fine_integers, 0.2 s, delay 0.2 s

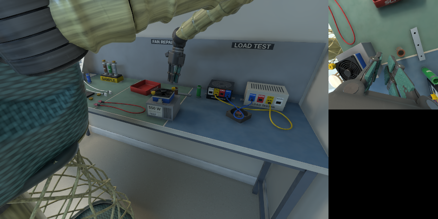R 702 -44 1003, -18 7 -98, 90 -40 -19, 18. Base. Camera -29 -564 1318, 67 54 -50, 62 -78 -2
70229,-4444,100269,-24982,-16263,1666,1772,0,0,0

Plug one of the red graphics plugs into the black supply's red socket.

63619,4711,100202,-22769,-18677,2325,1772,11,0,5
